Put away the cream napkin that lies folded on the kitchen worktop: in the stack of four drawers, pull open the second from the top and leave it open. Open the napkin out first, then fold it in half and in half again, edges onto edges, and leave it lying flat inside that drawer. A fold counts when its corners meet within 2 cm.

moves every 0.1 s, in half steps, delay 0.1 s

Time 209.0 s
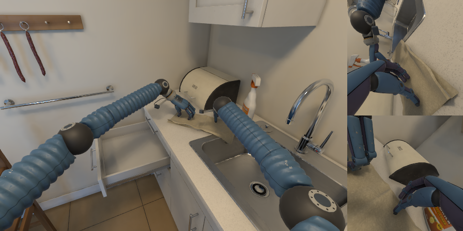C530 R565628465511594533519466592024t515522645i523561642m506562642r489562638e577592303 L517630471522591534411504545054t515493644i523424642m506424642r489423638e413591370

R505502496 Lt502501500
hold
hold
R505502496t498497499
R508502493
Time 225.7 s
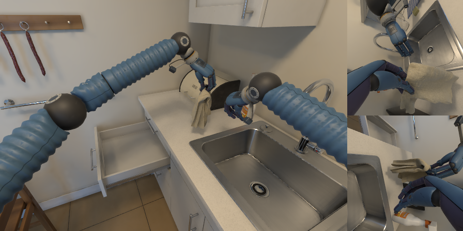C530 R570590404540585535433500574018t515525644i523558642m506558642r489558638e613569260 L536572439516592535412497547002t515466644i523448642m506449642r489453638e416561365

hold
hold
hold
hold
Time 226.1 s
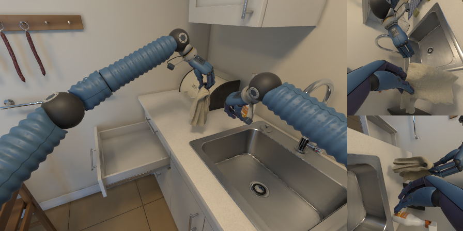C530 R570590404540585535433500574018t515525644i523558642m506558642r489558638e613570260 L535570438516592535412497547002t515466644i523448642m506449642r489453638e415560365

L495496498
hold
hold
hold
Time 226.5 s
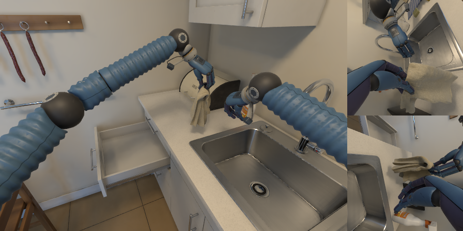C530 R570590404540585535433500574018t515525644i523558642m506558642r489558638e613569260 L535570438516592535412497547002t515466644i523448642m506449642r489453638e414560365

hold
hold
hold
hold
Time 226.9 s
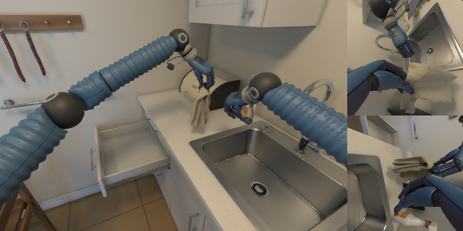C530 R570590404540585535433500574018t515525644i523558642m506558642r489558638e613569260 L535570438516592535412497547002t515466644i523448642m506449642r489453638e414560365

hold
hold
hold
hold
